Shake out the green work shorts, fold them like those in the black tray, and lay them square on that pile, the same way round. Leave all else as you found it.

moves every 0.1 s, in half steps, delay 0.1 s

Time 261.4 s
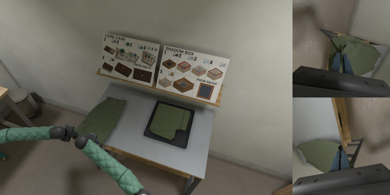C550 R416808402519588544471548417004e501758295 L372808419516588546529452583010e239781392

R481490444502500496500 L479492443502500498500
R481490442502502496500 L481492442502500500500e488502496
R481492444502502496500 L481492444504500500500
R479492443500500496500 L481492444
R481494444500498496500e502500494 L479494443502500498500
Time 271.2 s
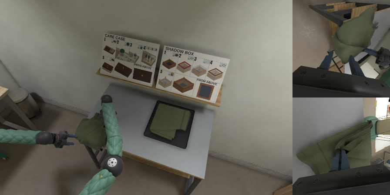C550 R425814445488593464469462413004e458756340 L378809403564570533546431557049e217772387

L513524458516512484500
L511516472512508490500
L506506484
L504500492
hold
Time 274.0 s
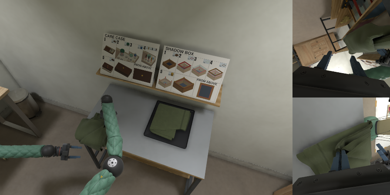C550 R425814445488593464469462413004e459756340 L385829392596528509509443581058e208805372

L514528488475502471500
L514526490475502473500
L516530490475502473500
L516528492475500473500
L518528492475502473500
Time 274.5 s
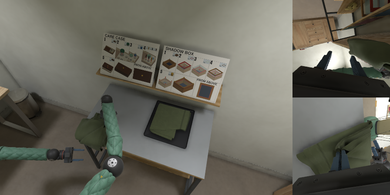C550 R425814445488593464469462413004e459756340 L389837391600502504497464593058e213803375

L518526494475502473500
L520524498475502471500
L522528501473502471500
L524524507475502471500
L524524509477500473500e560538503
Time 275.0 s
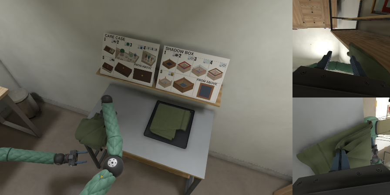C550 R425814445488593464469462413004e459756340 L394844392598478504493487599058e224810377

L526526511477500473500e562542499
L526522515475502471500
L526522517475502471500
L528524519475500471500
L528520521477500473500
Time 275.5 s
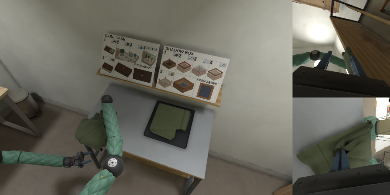C550 R425814445488593464469462413004e459756340 L400851395591459509494509599058e238821375

L528518519479500475500
L520512514482500480500
L514510508488500486500
L506502506494500492500
L502500502498500498500e518502502
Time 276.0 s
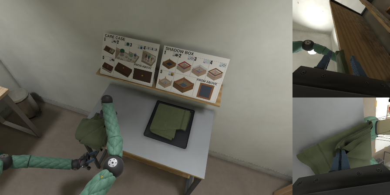C550 R426814445488593464469462413004e459756340 L405855399582445516498524597058e248829372

L500498498
hold
L500496498500500500504
L502494502500502498500
L504490508502504496509
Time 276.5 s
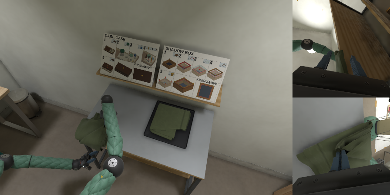C550 R426814445488593464469462413004e459756340 L405855400582445516498525597062e249829372

L510482516504508492500
L511478522504508490503
L514470520504508490500
L516468516504508492500
L516460510504508492500
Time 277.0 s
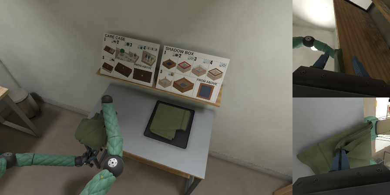C550 R426814445488593464469462413004e459756340 L409850405578438508507522597070e255826375

L516460504e530486513
L516460500502502496500e524486511
L516460498
L516460496500502498500
R498496498 L516464494500502498500
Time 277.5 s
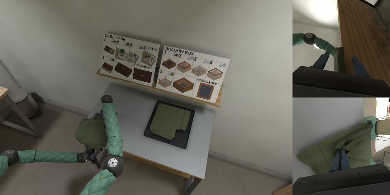C550 R426814445488593464469462413004e459756340 L412841405576435505510520597070e259822378

L512472496
L508478496
hold
hold
hold
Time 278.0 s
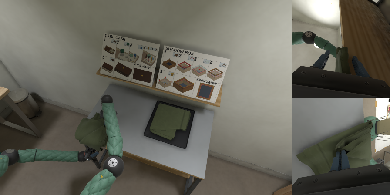C550 R426814445488593464469462413004e459756340 L415836405576435505511520597070e259821379

L500496498500500500475
hold
hold
hold
L498498498
hold
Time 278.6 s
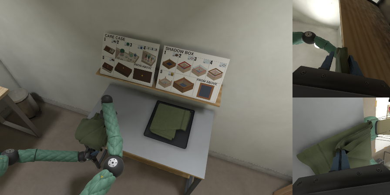C550 R426814445488593464469462413004e459756340 L415836405576435505511520597045e259821379

L498498498500500500480
hold
hold
L500496498
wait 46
L500498498500500500490
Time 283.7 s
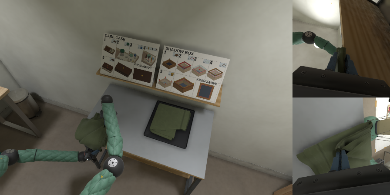C550 R426814445488593464469462413004e459756340 L415836405576435505511520597025e259821379

L500498498500500500490
L498496498500500500490
L498496498500500500492
L498496500500500500494
hold
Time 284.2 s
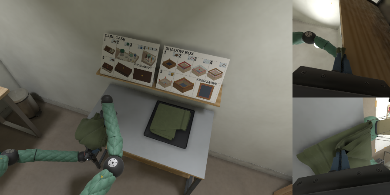C550 R426814445488593464469462413004e459756340 L415836405576435505511520597004e259821379

L500498498502500500495
hold
L500496498500500500500
hold
hold
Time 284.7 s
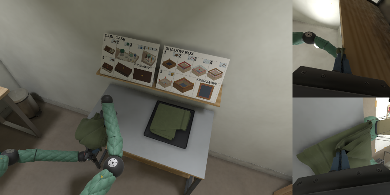C550 R426814445488593464469462413004e459756340 L415836405576435505511520597003e259821379

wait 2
L496496492498496500500
L492492484496490502500e490514492
L489486474492482504500e474524481
L485480470492474506500
L481476468490470508500
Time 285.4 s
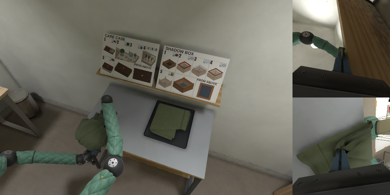C550 R426813445488593464469462413004e459756340 L413834401576437517499524597003e253826375

L481474468490470510500
L483468474490470512500
L484464482492470514500e473542461
L484460492494470516500e479534467
L484458500496472518500e483526474
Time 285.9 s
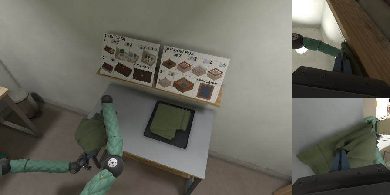C550 R426814445488593464469462413004e459756340 L408825396575450543468530590003e243837365

L484456506495474522500e482516482
L484454510495478526500
L484454510497482528500
L482454512497484530500
L480458512497486532500
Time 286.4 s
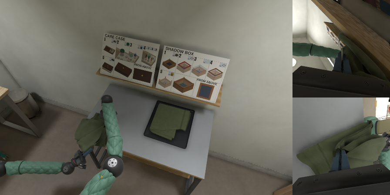C550 R425814445488593464469462413004e459756340 L404814398576469558447523582003e237835364

L480460512495486532500
L480462514495488534500
L478466513497488534500
L476470513497490534500
L476472515497492534500
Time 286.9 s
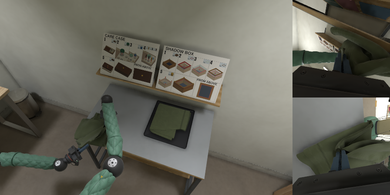C550 R425814445488593464469462413004e459756340 L398807402575493566434508575003e233816376

L476474517499494534500
L476480517501498532500
L486484510503502524500e491414534
L496490502502502514500e501414534
L500494500502502508500e509416532
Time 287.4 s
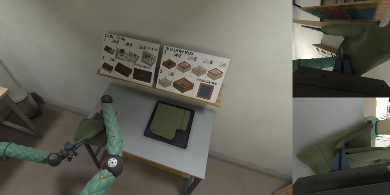C550 R425813445488593464469462413004e459756340 L395803405574508566434493575003e229794386

L496496504502502506500e507416528
L496496504502502506500e509414526
L504494496500502506500e527390533
L510494490500504508500e543368535
L506494494502504508500e545350531
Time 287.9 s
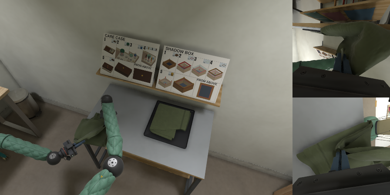C550 R425814445488593464469462413004e459756340 L395803405576511565436489576003e234768393

Re478510513 L490494508502500508500e544346521
L484494514502498508500e550346511
L490494510502502510500e564336504
L494494508504504512500e582332494
L492492510504502514500e586340484
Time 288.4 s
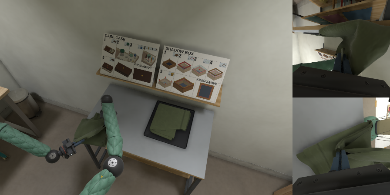C550 R425814445488593464469462413004e459756340 L393802408576514564439483577003e247726395

L492492508504502512500e589360476
L492494508504502512500e585382472
L488492514506504516500e567402470
L481488522509508522500e537422471
L479488524511512528500e505450478
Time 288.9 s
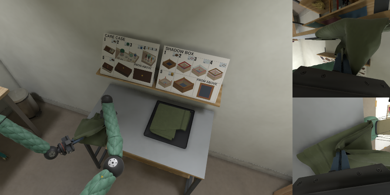C550 R426814445488593464470462413004e459756340 L389801412576521561445471578003e263695387

L479490526513512528500e490468486
L479492526513514528500e492474486
L481492528515514528500e488482490
L481492528515514526500e478496495
L481494530517514524500e472510503
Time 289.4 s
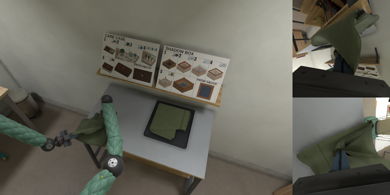C550 R426814445488593464469462413004e459756340 L385799419577532556464449579003e258686383

L481496530519516522500e474516505
L483498532521516523500e476520507
L485500530521516523500e480522510
L485500530522516521500e480524510
L487500528522518521500e484524510
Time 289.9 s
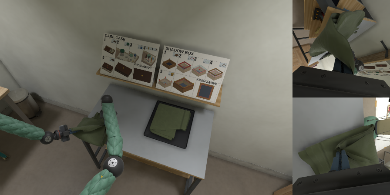C550 R425814445488593464469462413004e459756340 L380800428577538551489430570003e251687382

L487502528522518521500e486524510
L487500530522518521500e488522510
L487500528522518521500e490526512
L489502530522518519500e492526512
L491502530522518519500e496526512
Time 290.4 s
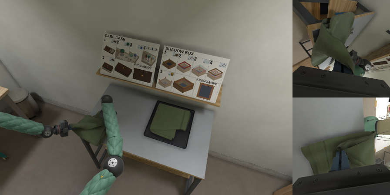C550 R425813445488593464469462413004e459756340 L378801435578542546510419557003e246689383

L491504534524518519500e500526512
L491504538524518521500e502526514
L493508542524518521500e506532518
L495514546522518519500e508538520
L497520548522516517500e509550524
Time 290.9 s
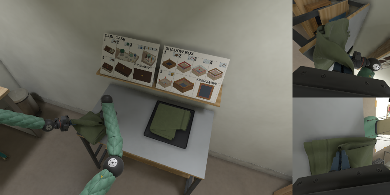C550 R425814445488593464469462413004e459756340 L376804447578547542534413535003e246692384

L497524548522516515500e505562528
L499524540518512510500
L501520528512508504500
L504512514
hold
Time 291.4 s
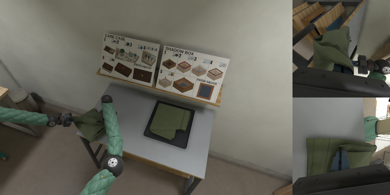C550 R425814445488593464469462413004e459756340 L376810456578547540542412522003e245702388

L502496498
hold
hold
L500496498486492492500
L500496498470482483500
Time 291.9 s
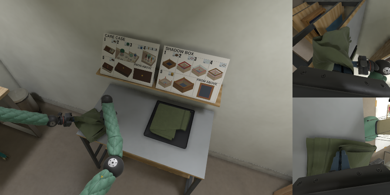C550 R425814445488593464469462413004e459756340 L376810456579547540538412529003e244703388

L498496498451468473500
L500496496433458464500
L502498496423454460500
L502496498419452458500e488548512
L502494498421452458500e500534510
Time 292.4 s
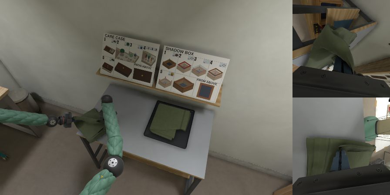C550 R425814445488593464469462413004e459756340 L376810456578547541497437578003e238710390

L502494496419452458500e504524508
L500496496421454458500e508522508
L500496496419452458500e506522508
L502496498417450458500e506522508
L502496498419452458500e508524510
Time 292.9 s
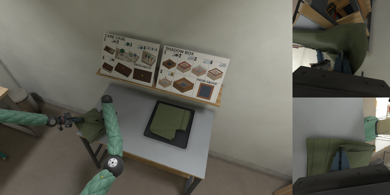C550 R425813445488593464469462413004e459756340 L376810456578547541449512585003e238710389

L502496498421452458500e508522508
L500496496419450456500e506524508
L500496496419452458500e506524508
L500496498419452458500e506520508
L500496498419452458500e510524510
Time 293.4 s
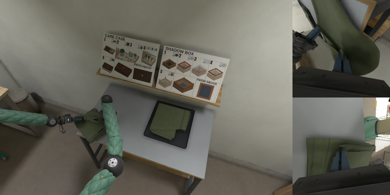C550 R425813445488593464469462413004e459756340 L376810456579547540443580518003e238710389

L502496498419450458500e506528510
L502496498419450458500e506522508
L500496498419450456500e506522508
L500496496421452458500e506524508
L500496496417450456500e506524508
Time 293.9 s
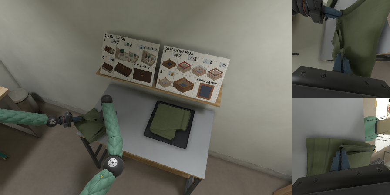C550 R425814445488593464469462413004e459756340 L376810455578547541484578440003e237711390

L500496496417450458500e510520508
L500496498419452458500e506520508
L502496498419452458500e508526510
L502496498425454460500e506528510
L500496498441462469500e508522508
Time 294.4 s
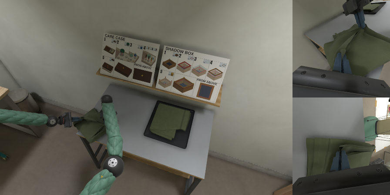C550 R425814445488593464469462413004e459756340 L376810456579547541537517409003e237711390

L500496498457474477500e510518508
L500496496476486487500
hold
hold
hold
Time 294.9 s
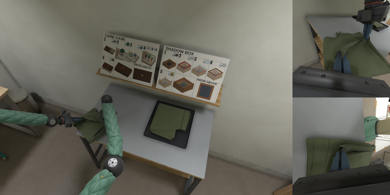C550 R425814445488593464469462413004e459756340 L376810455579547541545501411003e237711390

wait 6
L502492504496500500500
R500496498 L504488512492498498500
R500496500 L503484522486496496500
R500496502 L505484528482496494500
R502496502 L509482534478496493500
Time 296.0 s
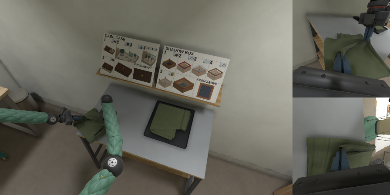C550 R425813446488593464469462413004e458756340 L377807460579548538547492412003e236714390

R502494502 L511484536476496493500
R502494502 L513486536476496491500
R500496502 L513490538476494491500e508574518
R500498502 L515496538476494491500e518576520
R498498502 L517500538476494493500e526576521
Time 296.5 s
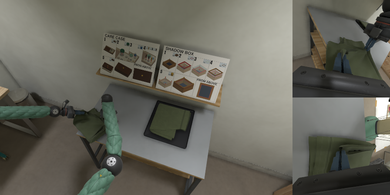C550 R425813447488593464469462413004e457756341 L380806471581550530549468419003e236724393

R500498502 L521504535476496491500e532578521
R500500502 L521508533476496491500e532582519
R500500502 L521512531476494491500e534582517
R500500502 L519514528480494494500e538574515
R500500500 L515512522484496496500e536560511
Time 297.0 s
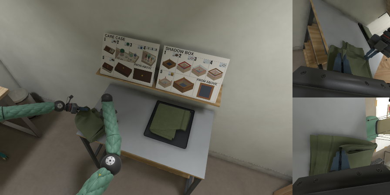C550 R425814448488593464469462413004e455756342 L385809479583550523550451429003e241738396

L512504514490498496500e534548511
L506502504e524536507
Le522528507
hold
hold
hold
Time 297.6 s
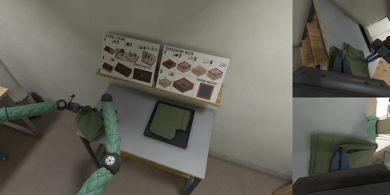C550 R425814449488593464469462413004e455756342 L386811482584550522550447431003e243741397

hold
L502494496
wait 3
R500498498502500500520 L502496498500500500521
hold
hold
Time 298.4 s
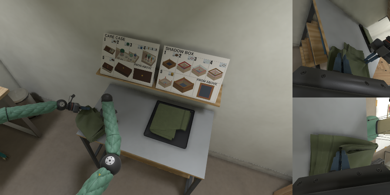C550 R425814449488593465469463412016e455756342 L386810482584550522550447431005e243741397

hold
hold
hold
R502494498 L496492496
R504488504 L488486498
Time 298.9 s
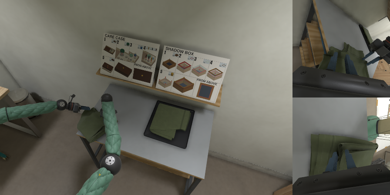C550 R425814449488593465469463412024e455756342 L386810481584550522550447431024e243741396

R506480508 L472478495
R504470512 L458470491
R504462508500500500503 L446464485502500502503
R498456500502500498500 L447464475506504504500
R496460490508500496506 L455470471518512510506
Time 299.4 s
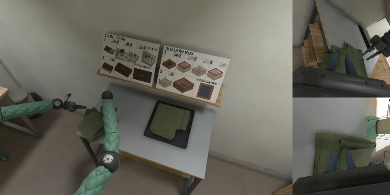C550 R426807451488593465469463412026e453752344 L375804479584550522550448430027e232735393

R490468482514502494500 L467478471538524521500
R489476476520502494500 L477482473551532529503
R487480472520502494500 L481488478555536533500e512466498
R485482472520504492505 L484490480555536531503
R481484472520504492500 L484490482555536531500
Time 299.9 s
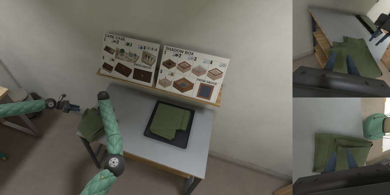C550 R423801447493597478467477409035e465748335 L369801474578559523537488408036e228723390

R481486470522504493503 L482494480555538531500
R481486470522502493500 L484492480553538531500
R483488470520502492503 L487496476553540531505
R481492470520502494500 L487492476553542531500
R481496468520504494500 L487496472551544531500e504490498
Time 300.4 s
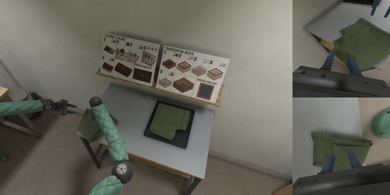C550 R417799439500600499463500407041e476746326 L364800468569566529495544410041e227714387

R483498470518504494500 L487496472547542529500e498508502
R481498470516502494504 L487496472549546529504e486528504
R483498472514502494500 L485498474549546529500e476548505
R481496472514502494500 L487498476549544527500e482538504
R483496472514502494500 L489498474549544529500e488524502
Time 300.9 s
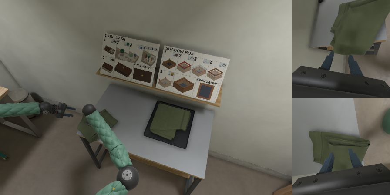C550 R412799432506599514461515409045e482745320 L360800462564570533451569447045e221715386

R483496470514502494503 L489496472547546529504e492518502
R483498470514504494500 L489496470547546531500e496512502
R481498470514504492500 L489498470545546531500e498510502
R479498467516504492500 L487498470545546535500e500506502
R477498467516504492504 L489500472543544535504e502504502
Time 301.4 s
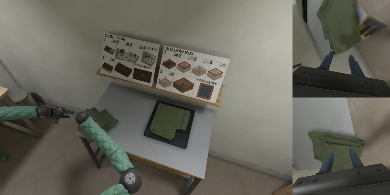C550 R408799425512596525460528413048e486744316 L358800456559571537424565497049e217715384

R477500467516504492500 L489502472545546535500e500514504
R479502469514504492500 L491504472541544533500e500524506
R481504474514504492500e498528504 L493504476537542529500
R481506476512506494504e496584506 L495504478535542527504e514502506
R481508476512506494500e490634508 L495506478535542529500e508502504
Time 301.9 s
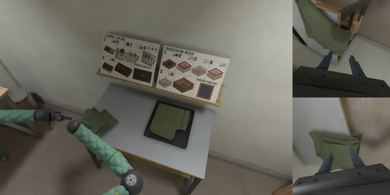C550 R402799418520590538459543419056e487750315 L355801450554573542419533548057e214716383

R483510476512506494500e482654506 L495508478537542529500e500514504
R483510474514506492500e474646503 L493508478541546529500e502510504
R481510474514506492505e470630501 L493508476543550529504e502510504
R481512474514506490500e468608501 L493508476545548527500e500510502
R481512474514506490500e468596499 L493512474547548527500e500508502
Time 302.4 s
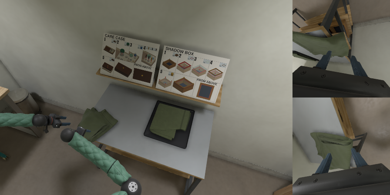C550 R397803412528584547458555428061e482783315 L353804444554570547447485583061e211717382

R483512478514506492500e472578497 L495512476547548527500e500512504
R484512480512504494504e474568497 L497510478545548529504e494524506
R488514482510504492500e476560495 L497512478545546531500
R486514482510504492500e476554497 L497512478545546533500e504516506
R488512484510504494500e480546496 L496510480545544535500e510506506
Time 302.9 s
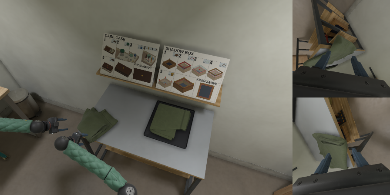C550 R392806407535576554459565436065e476799314 L351807439557564551493442581065e208720381

R490514484508502494504e482542494 L494514480543544539504e508512506
R492512486508502494500e484534494 L498512482541542539500e510510508
R492514488506502496500e486530496 L498512484539542537500e508516508
R494510492506502498500e488522498 L498512488531534531500e508516508
R496508494504502498500e492518498 L498508490521524523500e506520508
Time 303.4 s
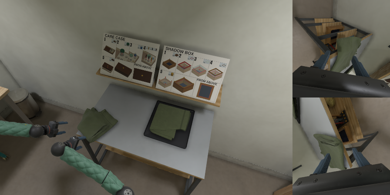C550 R390810404539571558460570441069e473807312 L350811435556564553539424551069e207723381

Re494510500 L500502492512514512500
L500498496
L500496498502500500500
hold
hold
